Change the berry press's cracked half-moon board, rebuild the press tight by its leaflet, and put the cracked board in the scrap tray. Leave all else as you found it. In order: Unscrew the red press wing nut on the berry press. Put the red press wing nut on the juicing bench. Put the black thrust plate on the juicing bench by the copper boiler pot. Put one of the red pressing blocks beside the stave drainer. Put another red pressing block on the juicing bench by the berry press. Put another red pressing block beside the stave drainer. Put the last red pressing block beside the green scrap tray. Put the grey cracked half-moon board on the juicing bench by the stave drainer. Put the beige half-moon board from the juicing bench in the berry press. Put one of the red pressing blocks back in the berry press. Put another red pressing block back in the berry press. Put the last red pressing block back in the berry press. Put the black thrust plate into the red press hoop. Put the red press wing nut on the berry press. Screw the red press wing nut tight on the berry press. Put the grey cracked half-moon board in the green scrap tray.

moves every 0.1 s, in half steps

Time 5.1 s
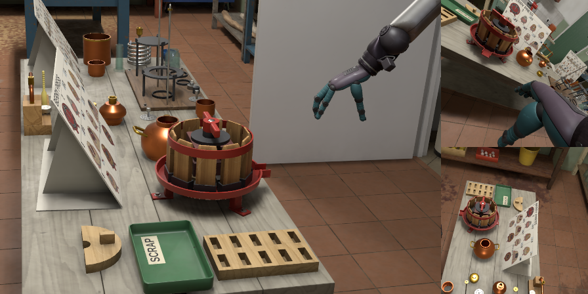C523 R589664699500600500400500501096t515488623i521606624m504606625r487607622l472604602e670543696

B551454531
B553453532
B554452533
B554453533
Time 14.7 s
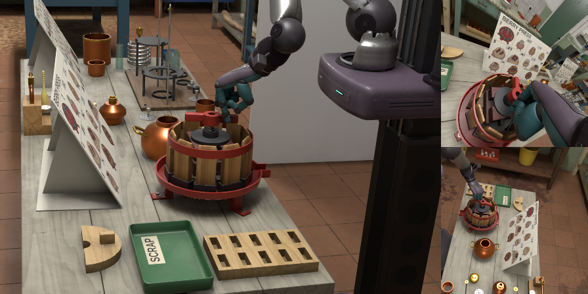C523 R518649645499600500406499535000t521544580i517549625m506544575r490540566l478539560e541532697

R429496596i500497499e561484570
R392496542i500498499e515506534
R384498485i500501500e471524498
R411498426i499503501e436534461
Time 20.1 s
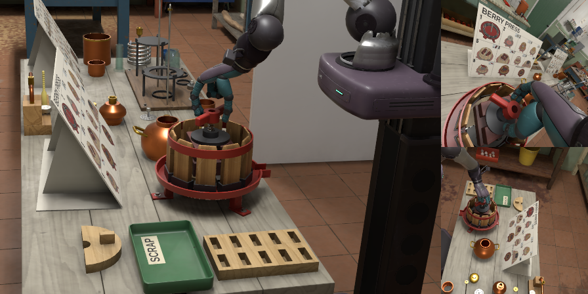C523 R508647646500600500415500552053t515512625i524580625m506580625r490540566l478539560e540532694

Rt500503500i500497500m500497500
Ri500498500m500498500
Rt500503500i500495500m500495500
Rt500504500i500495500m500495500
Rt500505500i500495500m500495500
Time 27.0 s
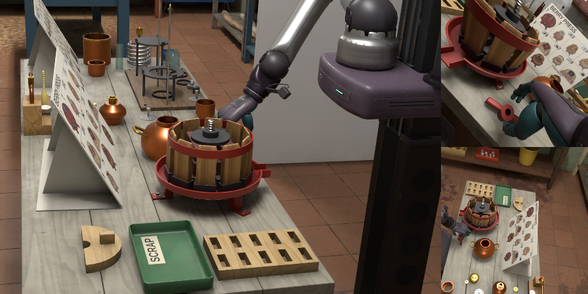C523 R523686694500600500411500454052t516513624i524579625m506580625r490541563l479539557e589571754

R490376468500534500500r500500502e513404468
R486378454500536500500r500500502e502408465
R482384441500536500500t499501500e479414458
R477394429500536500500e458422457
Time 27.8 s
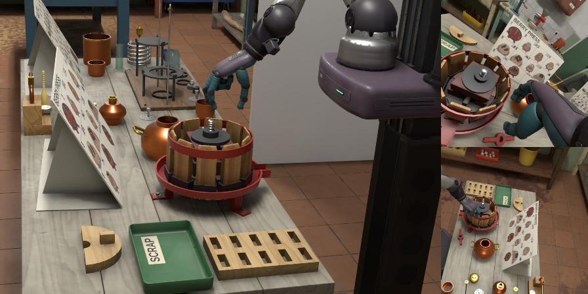C523 R516650672500600500400500494050t515514624i524579625m506580625r490540566l479539560e576545739

R464462381500536500500e338496418
R463476383500534500500e338506405
R466488394500530500500e357514403
R473496413500524500500e388516413
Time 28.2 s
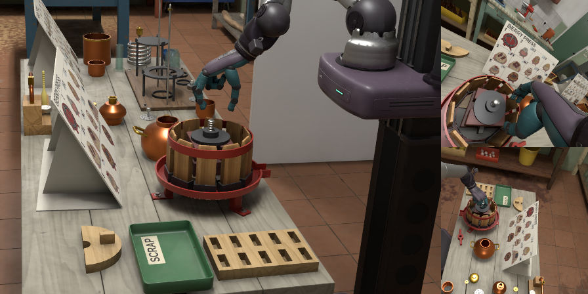C523 R510645653500600500401500514050t515514624i524579625m506580625r490540566l479539560e549545725

R484500446500516500500
hold
hold
hold
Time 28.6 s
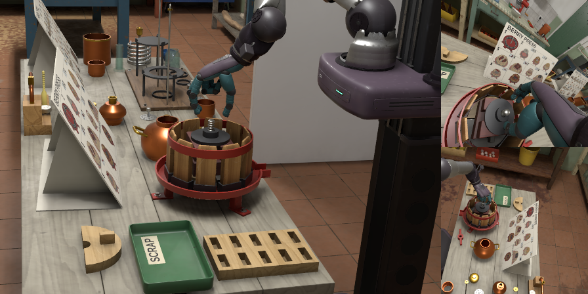C523 R508645646500600500402500522050t515514624i524579625m506580625r490540566l479539560e541547717

hold
hold
R502528501
R502554501
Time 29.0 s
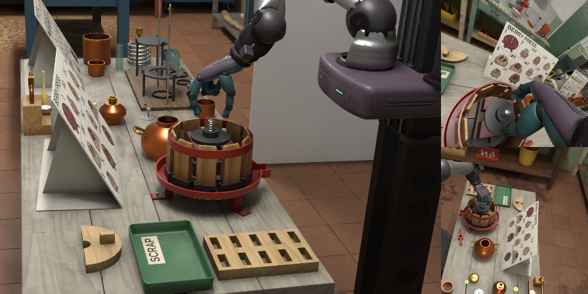C523 R508647646500600500402500521050t515514624i524579625m506580625r490540566l479539560e540547717

R502572501e453556489
R502564501e459554492
R502542501
R504520501
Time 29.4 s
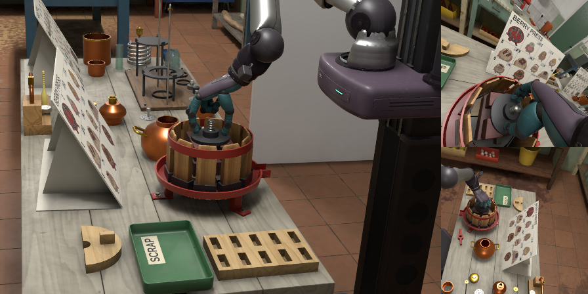C523 R508657646500600500402500521050t515514624i524579625m506580625r490540566l479539560e533556716

R502506501
hold
hold
Rt500505500i500495500m500495500
hold
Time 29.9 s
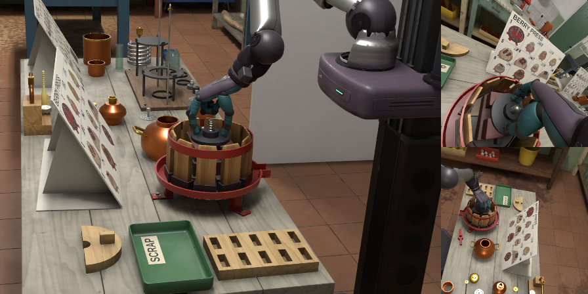C523 R507658646500600500402500521046t515517624i524577625m506577625r490540566l479539560e533556716

Ri500495500m500495500
Rt500504500i500495500m500495500
Rt500504500i500495500
Rt500504500i500494500m500495500
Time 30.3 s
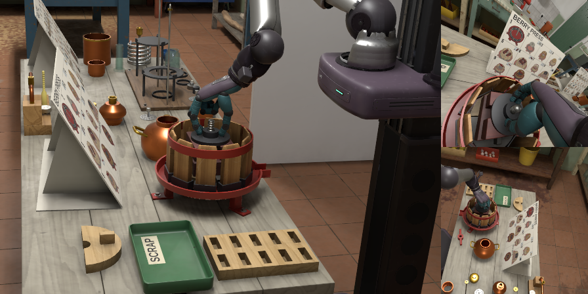C523 R507658646500600500402500521036t515521625i524572626m506571625r490540566l479539560e533556716

Rt500505500i500494500m500496500
Rt500505500i500494500m500495500
Rt500501500i500498500m500499500
Rt501518495i498491497m500493497r500500498l500501498
Rt503534487i497483494m500485493r500500497l501500497
Rt505545479i497477491m499479490r500500497l501500497
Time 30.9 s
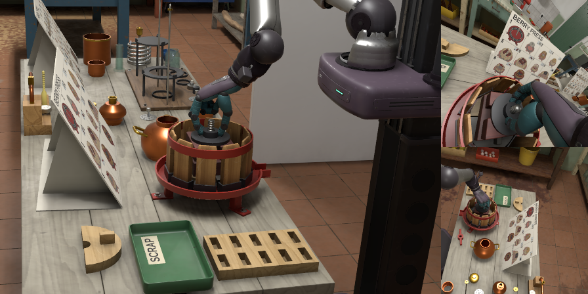C523 R507658646500600500402500521029t515524624i524568625m506568625r490540565l479539558e533556716

R502488501t505543480m499480491r500500497l501501497
R502466501i497475491m499479491r500500497l501500497
R502444501t506542480r500500497l500500498
R502428501r500500497l500500498e545446509
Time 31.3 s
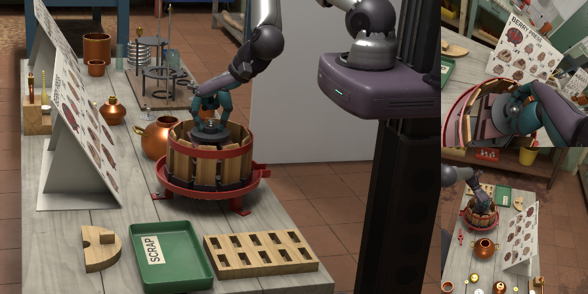C523 R507654646500600500402500521026t513526624i526568625m505567624r490540561l479539555e535553716

R502438499
R502458501r500501497l500501498
hold
hold
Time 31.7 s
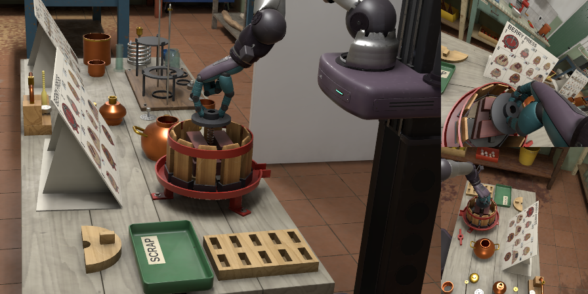C523 R508646646500600500402500521026t514526624i526568625m505567624r490541558l479540552e540547717

Rt508542480i495474490r500501499l500501499
hold
R503494505
R505482535500512500500r499501499l500501499
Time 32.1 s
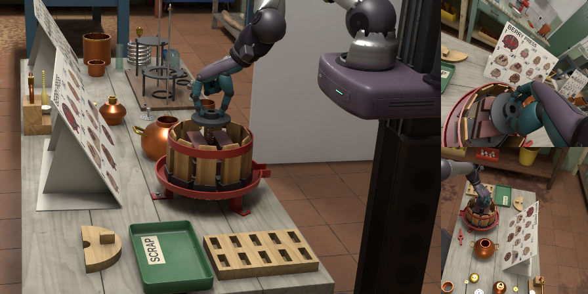C523 R508646646500600500402500521026t514526624i527568625m505566624r490542557l478541551e540547717

R507470569500524500500e560474538
R509468605499534502500e587470552
R512478624499540502500e596474557
R514492633502542501500e595482554
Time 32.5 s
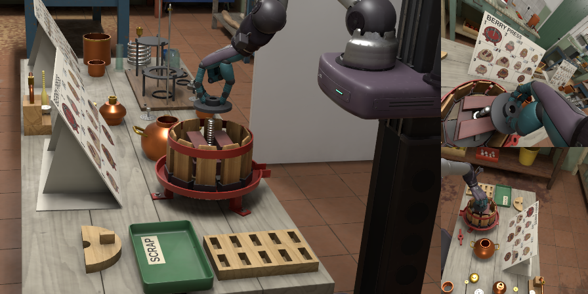C523 R509642661500600500407500537026t515526624i527568625m505566624r490543556l478542551e553542725

R514504633502542501500
R514516631502542501500
R514524631500542500500i493473490m501482492e572506539
R513532629500544500500e559516540
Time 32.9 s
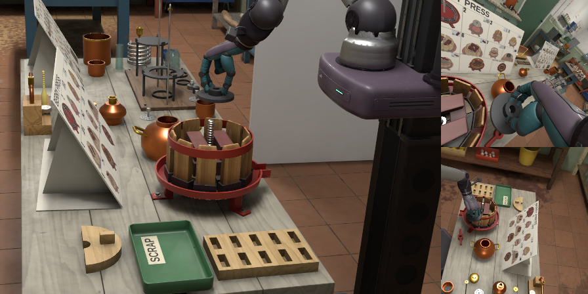C523 R510644683500600500419500559026t515526624i527568625m505566624r490543556l478542551e567541733

R513536629500544500500e552524536
R513542627502544501500e542526533
R512546624502542501500e535534531
R513554620502542501500
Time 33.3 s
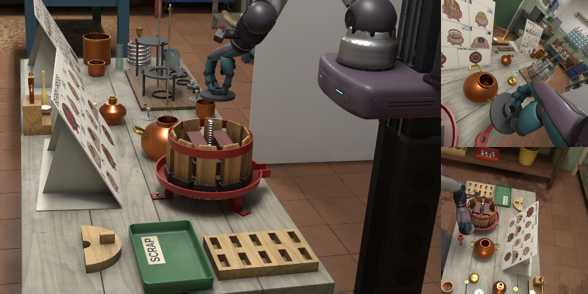C523 R512652705500600500437500578026t515526624i525568626m506566625r490543556l478542551e575546740

R510562615502542501500
R510576596502536501500e500564535
R509592571502530501500
R505610541
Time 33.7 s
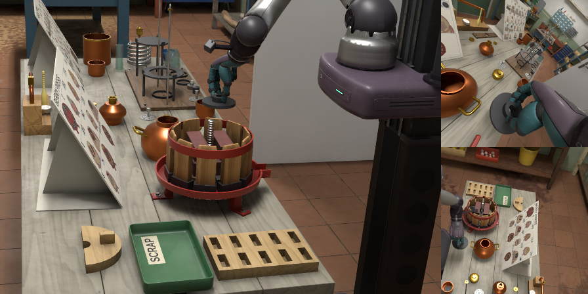C523 R514664722500600501455499590026t515526624i525568626m506566625r490543556l478542551e576556746

R503622518e453608526
R501620502500502500500e455608520
R503610497e463606514
R501588496
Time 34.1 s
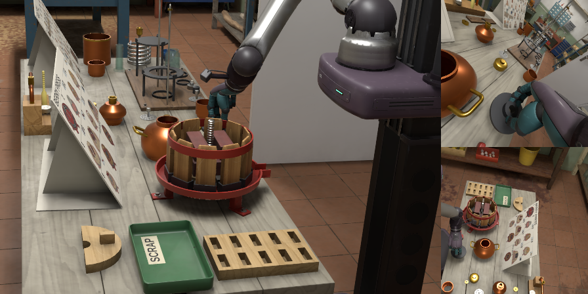C523 R514685725500600501459499591026t515526624i525568626m506566625r490543556l478542551e569573750

R501564496
R501536496
hold
hold
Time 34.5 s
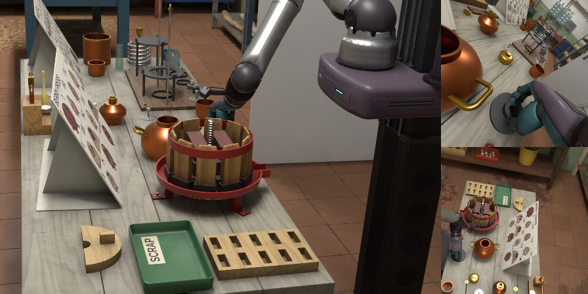C523 R514694725500600501459499591026t515526624i525568626m506566625r490543556l478542551e566581750

hold
R502500499t505533487i496479492m500486494
R502498499t501512497i498493498m500495498
Rt500499500i500501500m500501500
Rt500497500i500503500m500503500
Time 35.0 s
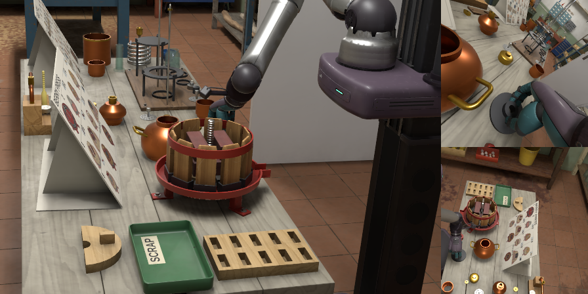C523 R514694725500600501459499591029t516524624i525570626m506567625r490543556l478542551e566581750

Rt500496500i500504500m500505500
R501494498t500487499i499512499m500514500r500500503l500498504
R501472498t500490500i499509500r500499504l500499503
R502452499t499494500i499505500m500506500r500498507l501498506e515462498
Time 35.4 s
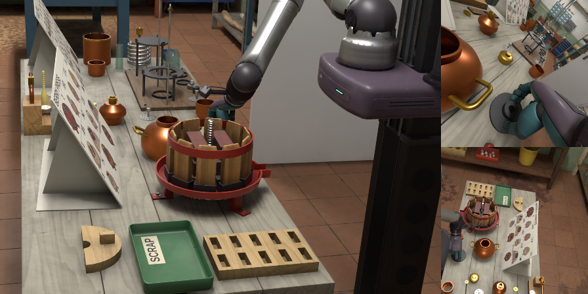C523 R514693725500600501459499591051t516514624i524580625m506579625r490542559l478541553e566580750

R502454499t499500500i500499500l501500503
Rr500501503l500500503
Ri500499500r500500502l500500502
Rr500500502
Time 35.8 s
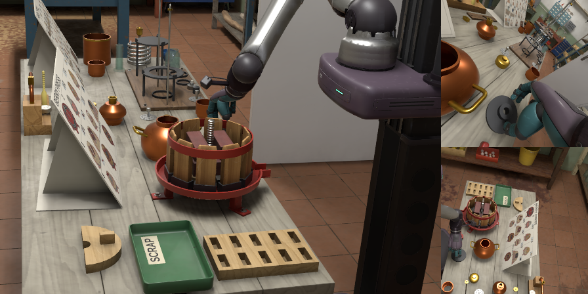C523 R514687725500600501459499591051t515514624i524579625m506580625r490541564l478540558e568575750

hold
Rr500499501l501500501
Rt500499501i500503500
Rt500487501i500516498m500509500r500500504l500499502
Rt498470497i498529494m500523497r499509529l501500517
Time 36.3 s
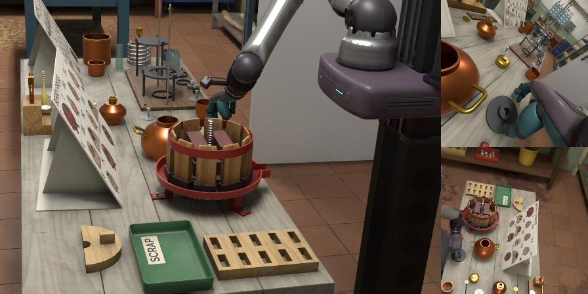C523 R514687725500600501459499591067t514506625i524590625m506585625r490540569l479539561e568575750

Rt499460488i497537487m499540489r496545548l497518540
Rt501465482i497532485m498536487r497578536l492560539
Rt501479485i499521488r499578507l490582506
Rt501491491i500510493m499512492r500547490l492562485
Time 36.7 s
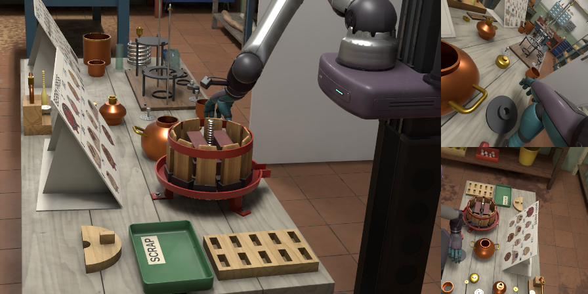C523 R514687725500600501459499591096t515465608i521628609m504625612r487621610l470609598e568575750

Rr501518491l499525484
Rm500504497l501508492
Rt504504507i501494506m500494507r499494507l500492508
Rt506516514m500495508r498494507l499493507
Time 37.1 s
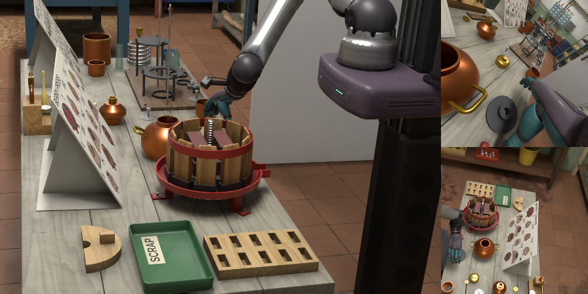C523 R514687725500600501459499591096t517466611i522627610m504627613r487627609l469618591e568575750

Rt500525515i501484508m500494507r499494507l500492508
Rt498524510i502483508m500494507r500492506l502492506
Ri504483507m500493507r501491507
Ri504482505r501492505
